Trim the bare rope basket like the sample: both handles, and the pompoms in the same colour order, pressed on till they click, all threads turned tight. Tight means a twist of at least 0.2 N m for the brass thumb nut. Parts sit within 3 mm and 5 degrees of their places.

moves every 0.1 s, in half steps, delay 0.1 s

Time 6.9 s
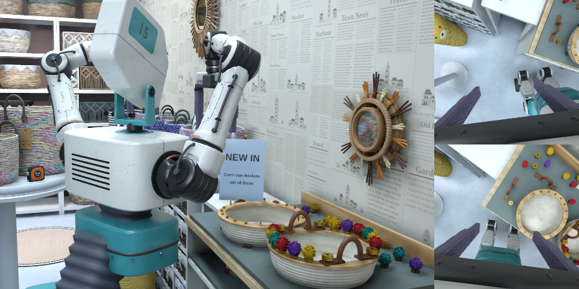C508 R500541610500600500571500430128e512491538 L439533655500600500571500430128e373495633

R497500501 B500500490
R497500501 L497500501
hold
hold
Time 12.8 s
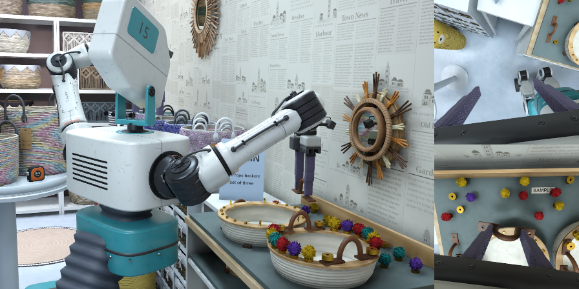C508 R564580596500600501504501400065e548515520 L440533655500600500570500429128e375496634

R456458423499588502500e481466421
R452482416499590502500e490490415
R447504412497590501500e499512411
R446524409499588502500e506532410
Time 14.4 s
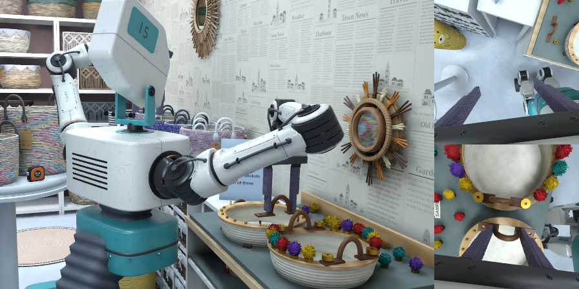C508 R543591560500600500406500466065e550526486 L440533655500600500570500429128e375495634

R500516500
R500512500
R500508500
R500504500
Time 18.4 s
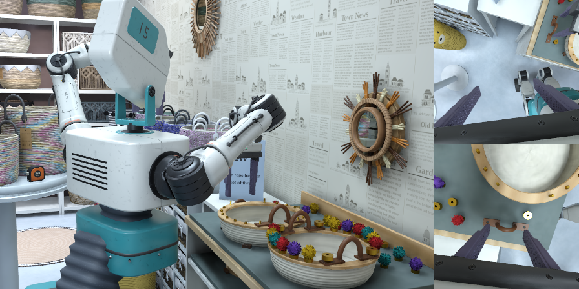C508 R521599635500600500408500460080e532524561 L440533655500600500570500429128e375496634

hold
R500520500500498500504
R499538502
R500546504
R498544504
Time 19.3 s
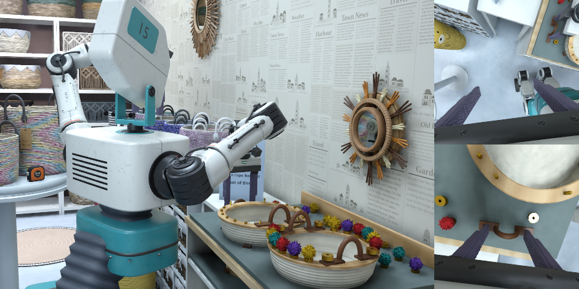C508 R521612636500600500409500459084e534530563 L440533655500600500570500429128e375496634

hold
hold
hold
R500500500502500501460
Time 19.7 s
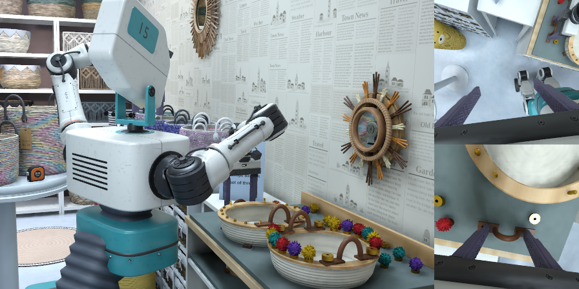C508 R521613636500600500409500459084e534530564 L440533655500600500570500429128e375496634

R500500500502500501460
R500500500500500500460
hold
R500500500500500500460
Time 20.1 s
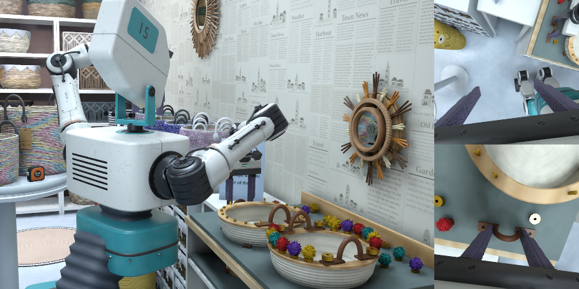C508 R521613636500600500409500459065e534530563 L440533655500600500570500429128e375496634

R500500500500500500490
R500484496500500500490
R502458487500500500490
R505432471500502500500e502456468
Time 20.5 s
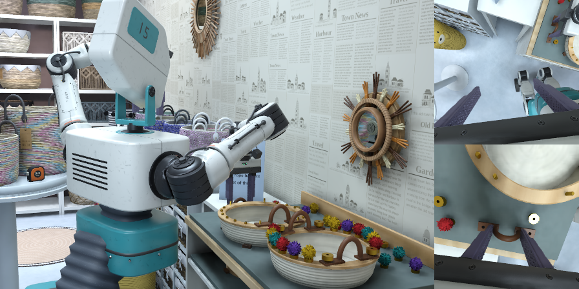C508 R521609635500600500409500459065e535528561 L440533656500600500570500429128e375496634

R509416451500504500500e509444449
R512412435498506499500e516444432
R514416422497506501500e519450425
R512434421497506501500
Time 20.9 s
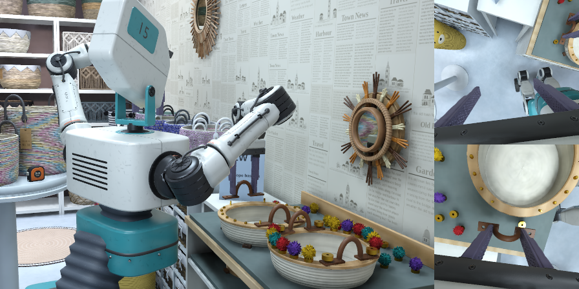C508 R523590621500600501407500463065e538515547 L440533655500600500570500429128e375496634

R512458426497506501500
R508490446
R505520476
R502530496
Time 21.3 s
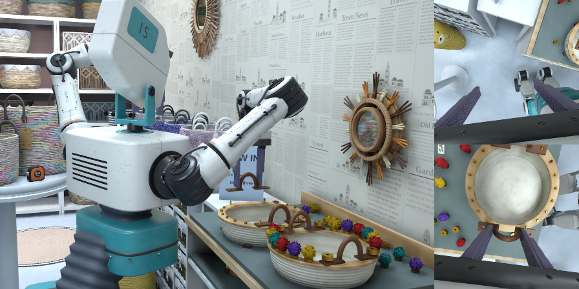C508 R525586609500600500406500465065e542513536 L440533655500600500570500429128e375495634

R500518500
hold
R500500500
hold
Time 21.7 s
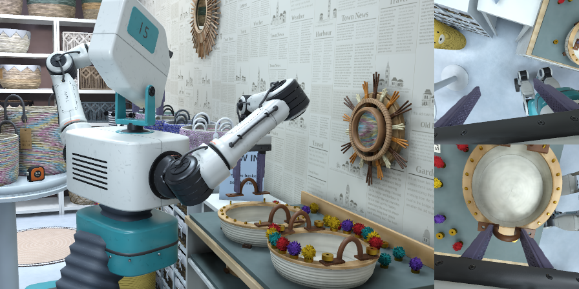C508 R525589609500600500406500465065e542514537 L440533655500600500570500429128e375495634

R499506502
R501516503
R501520503
R499518502
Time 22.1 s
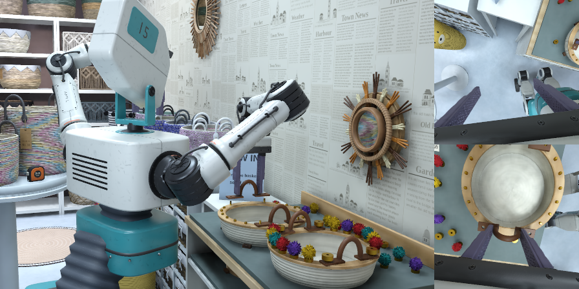C508 R525592610500600500406500465065e542515538 L440533655500600500570500429128e375495634

R499514502
R500510500
R500506500
hold
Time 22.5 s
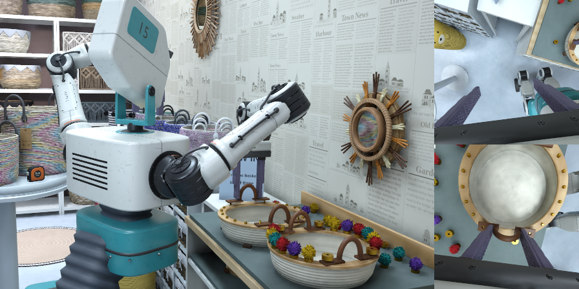C508 R525594610500600500406500465065e543516538 L440533655500600500570500429128e375495634

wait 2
R500504500
R500510500
R500512500
R500508500
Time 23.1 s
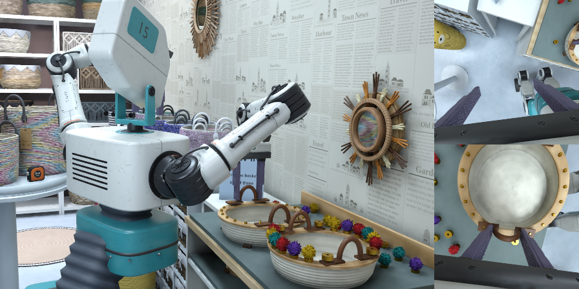C508 R525595610500600500406500465065e543516538 L440533655500600500570500429128e375495634

R500504500
hold
hold
R500500500500500500515
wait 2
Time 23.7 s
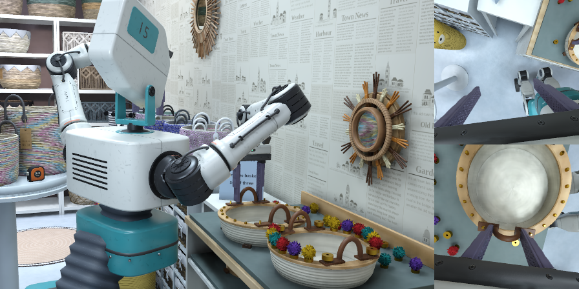C508 R525596610500600500406500465065e543516538 L440533655500600500570500429128e375495634

hold
hold
hold
R500496500
R496472503
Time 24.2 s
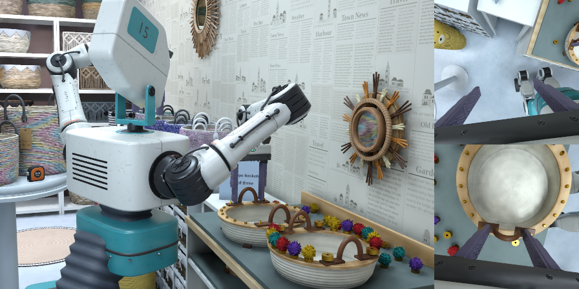C508 R525596610500600500406500465080e543516538 L440533655500600500570500429128e375495634

R488450507500496500500e482478500
R466452524502474501500
R446472538500450500500
R447514541500434500500
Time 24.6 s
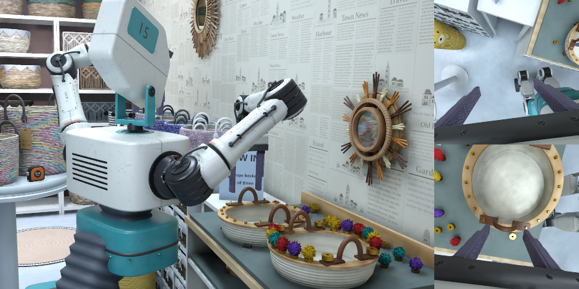C508 R520587614499600500412500452080e539514543 L440533655500600500570500429128e375496634

R457550533500430500500
R472560520500444500500
R485552508502462501500
R494530504502482501500e502510505
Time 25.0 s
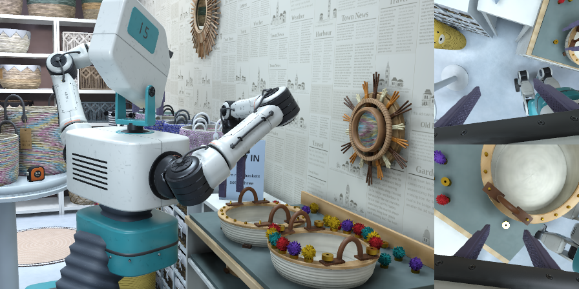C508 R512597620500600499442499418080e539521551 L440533656500600500570500429128e375496634

hold
R500500500500500500500
hold
R500500500500500500460
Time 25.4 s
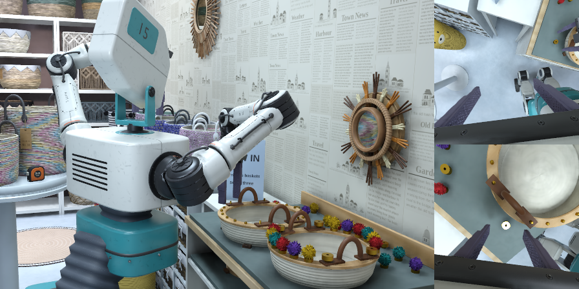C508 R511599620500600500447500415080e539521551 L440533655500600500570500429128e375496634

R502506501500500500460
R501514503500500500460
R501522503
R500530500500500500469
R500536500
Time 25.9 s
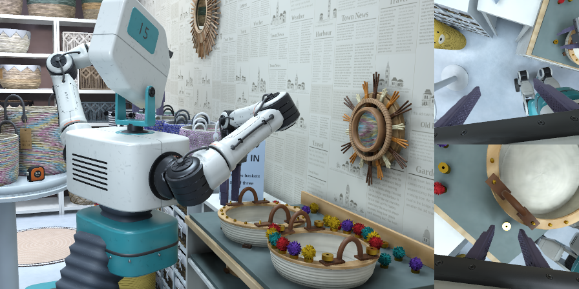C508 R511603620500600500447500415040e540523552 L440533655500600500570500429128e375496634

R500538500
R500534500
R500528500
R500520500
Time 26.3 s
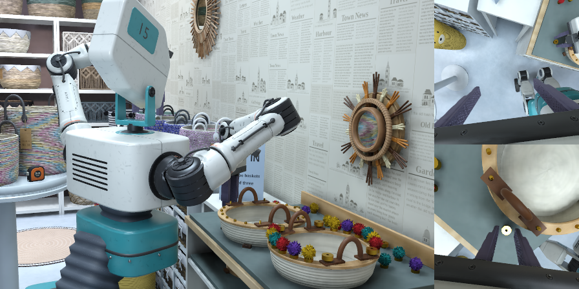C508 R511611620500600500447500415037e541526553 L440533655500600500570500429128e375496634

R500512500
R500506500
hold
hold
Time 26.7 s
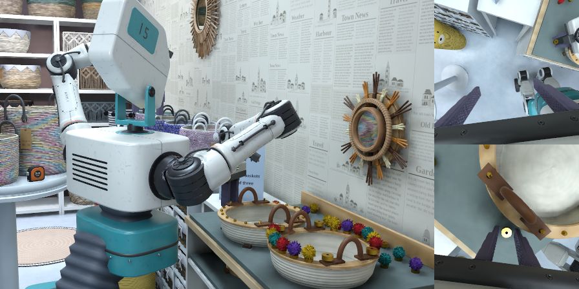C508 R511613620500600500447500415037e541527554 L440533655500600500570500429128e375496634

hold
R500500500500500500463
hold
hold
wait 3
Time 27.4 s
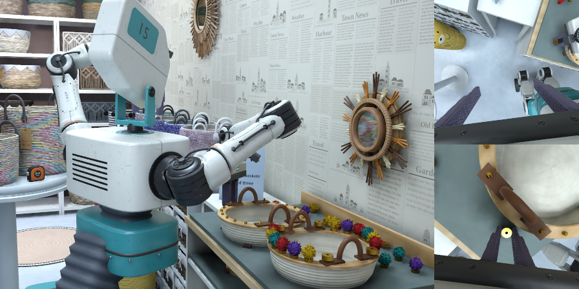C508 R511613620500600500447500415024e541527554 L440533655500600500570500429128e375496634

R500484500
R501456498
R501430494500494500500
R499410484500484500500e494460472
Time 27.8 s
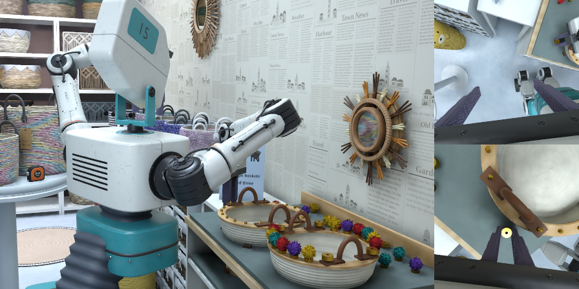C508 R512607620500600500447500415024e540524551 L440533656500600500570500429128e375496634

R499402470500476500500e496456462
R501406456500470500500
R501430447498470499500
R500468442498476499500
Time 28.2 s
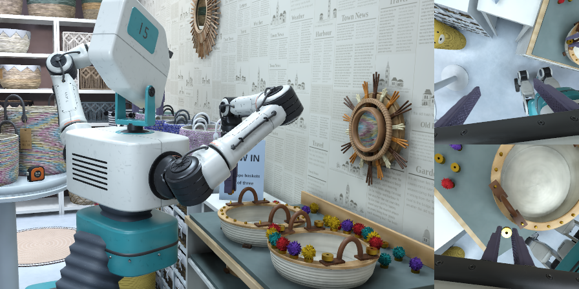C508 R512586612500600501465501406024e541516541 L440533655500600500570500429128e375496634

R500502455497484501500
R502528479
R500532496
R500518500500500500500
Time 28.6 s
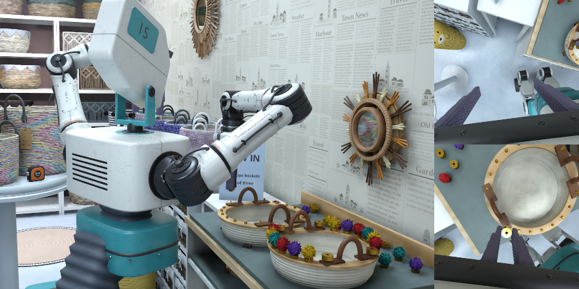C508 R512588604500600499474499403023e544517537 L440533655500600500570500429128e375496634

hold
hold
hold
R497510501
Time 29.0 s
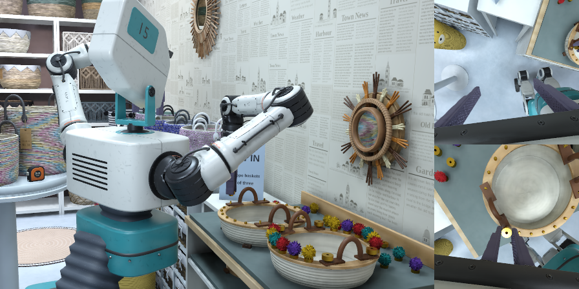C508 R512589605500600500474500403023e545518537 L440533655500600500570500429128e375496634

R497520501
R500520500
R500516500
R500514500
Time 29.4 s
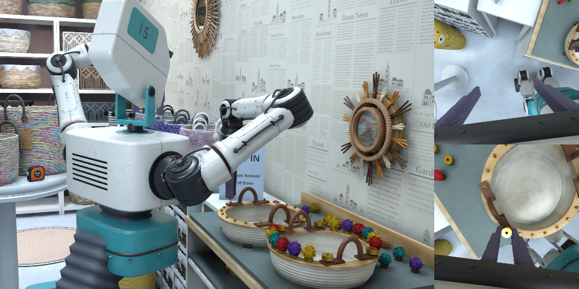C508 R512593605500600500474500403023e545519538 L440533655500600500570500429128e375496634

R500512500
R500510500
R500506500500508500500
R500506500500548500500e490482497
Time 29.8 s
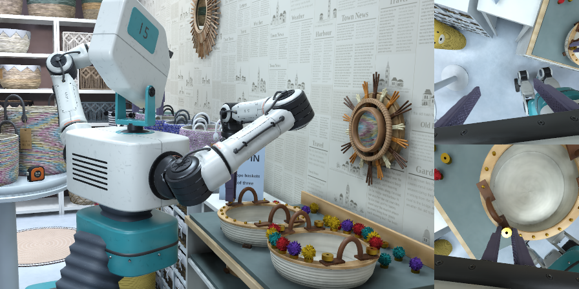C508 R511595605500600500473500404023e546520538 L440533655500600500570500429128e375496634

R500506500500590500500
R500506500500610500500
R500506500500614500500e475468497
R500506500500614500500
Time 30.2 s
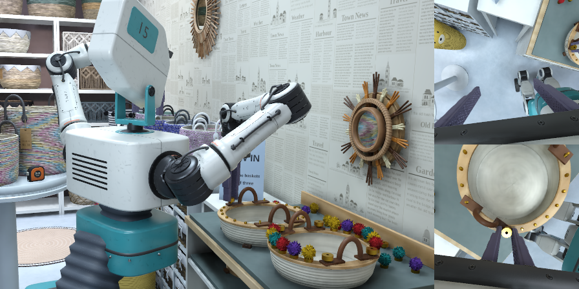C508 R511595605500600500419500441023e541513537 L440533655500600500570500429128e375496634

R500506500498616499500
R498506499498616499500e469466500
R498506499500614500500
R498506499500614500500e462464499
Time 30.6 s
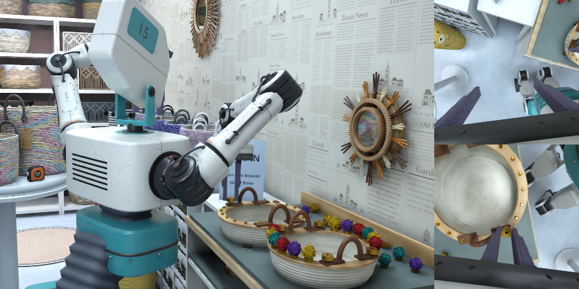C508 R511595605500600500403500524023e535506536 L440533655500600500570500429128e375496634

R498506499500616500500
R498506499500616500500
R498506499499614502500e469480505
R498506499499614502500e487492505
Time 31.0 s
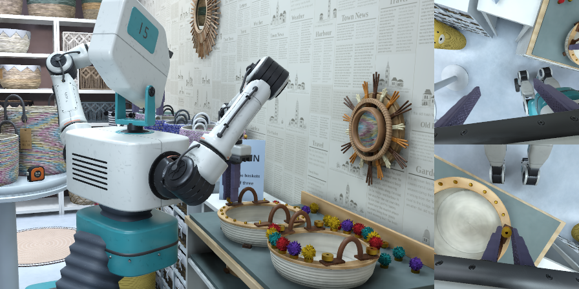C508 R511595605500600500456500590023e527499536 L440533655500600500570500429128e375496634

R498504499499616502500e496498503
R498502499500616500500e498500504
R499502502500608500500e495498502
R499502502499566502500
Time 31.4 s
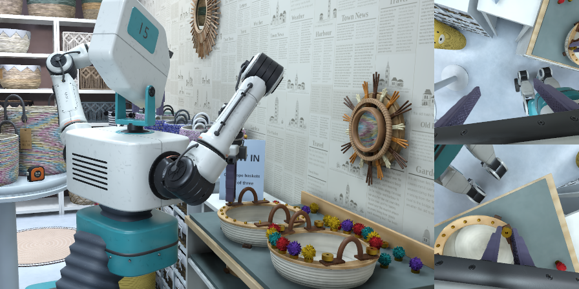C508 R511595605500600500540500592023e526499537 L440533655500600500570500429128e375496634

R499500502500522500500
R500500500500504500500
hold
R500502500500500500510
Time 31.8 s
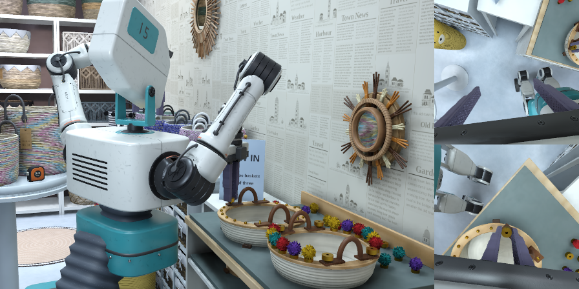C508 R511595605500600500557500582023e525498537 L440533655500600500570500429128e375496634

R497502501500500500507
hold
hold
R500500500500492500500
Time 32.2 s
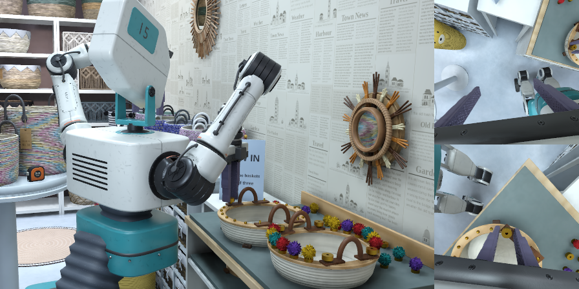C508 R511595605500600500557500582032e525498537 L440533656500600500570500429128e375496634

R500500500500452500500
R500500500500408500500
R503500499500390500500
R503498499500388500500
